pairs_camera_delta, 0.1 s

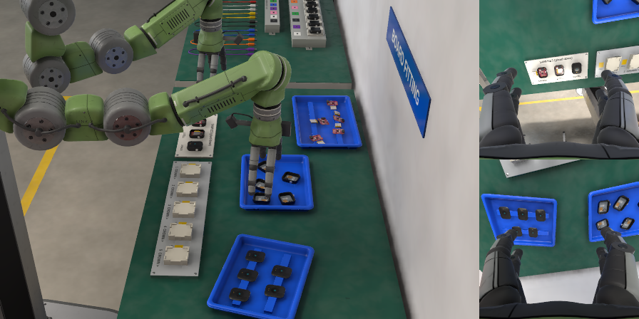R 59 27 1539, 0 83 55, 19 -54 82, 126, tips 18 -74 147, 18 74 147, -18 74 147, -18 -74 147. L -79 -237 1937, 0 83 55, -19 54 -82, 126, tips 18 74 147, 18 -74 147, -18 -74 147, -18 74 147. Base. Camera 1883, 0 -83 -55

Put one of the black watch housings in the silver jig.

R: position x=+1 y=-1 z=+2 rotation rx=-0.2 ry=+0.0 rz=+0.0 | L: position x=+0 y=-1 z=+2 rotation rx=-0.2 ry=+0.0 rz=+0.0 | base forward=+39 left=+37 turn_left=+2.0
